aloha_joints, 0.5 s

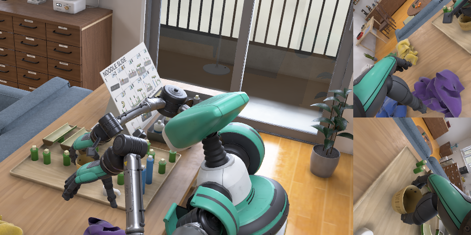R joints 130 19 -89 99 67 -99 71, 584 -10 76, 0 -25 -97, 100 -1 0, 62, tips 15 7 124, 24 83 125, 6 84 125, -10 40 61, -21 40 55. L joints 153 86 -74 131 103 -104 46, 398 289 206, 0 0 -100, -100 0 0, 96, tips 15 12 123, 21 -106 124, 4 -106 125, -13 -107 122, -28 -104 102. Torso joints 65. Base. Camera -65 1146 975, 25 -84 -47, -94 -33 9
[2.677, 1.508, -1.293, 2.278, 1.794, -1.819, 0.800, 1.00, 0.015, 0.012, 0.123, 0.021, -0.106, 0.124, 0.004, -0.106, 0.125, -0.013, -0.107, 0.122, -0.028, -0.104, 0.102, 2.272, 0.338, -1.545, 1.721, 1.172, -1.736, 1.239, 0.65, 0.015, 0.007, 0.124, 0.024, 0.083, 0.125, 0.006, 0.084, 0.125, -0.010, 0.040, 0.061, -0.021, 0.040, 0.055, 0.065, 0.000, 0.000, 0.000]

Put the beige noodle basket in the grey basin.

[2.677, 1.508, -1.293, 2.279, 1.794, -1.818, 0.800, 1.00, 0.015, 0.012, 0.123, 0.021, -0.106, 0.124, 0.004, -0.106, 0.125, -0.013, -0.107, 0.122, -0.028, -0.104, 0.102, 2.358, 0.607, -1.419, 1.906, 1.295, -1.729, 0.992, 0.49, 0.016, 0.027, 0.123, 0.023, 0.073, 0.125, 0.006, 0.075, 0.124, -0.010, 0.041, 0.058, -0.021, 0.040, 0.052, 0.066, 0.000, 0.000, 0.000]
